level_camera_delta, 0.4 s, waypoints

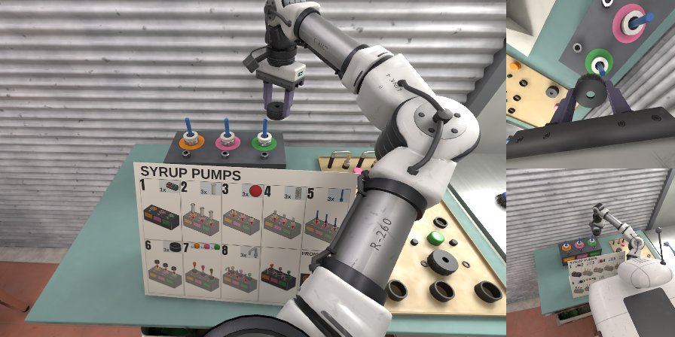R 63 315 560, 0 100 0, -75 0 67, 51. Base. Camera 566, 0 69 72, 100 0 0

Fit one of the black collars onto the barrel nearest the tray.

R471535508500493500490 B500500500
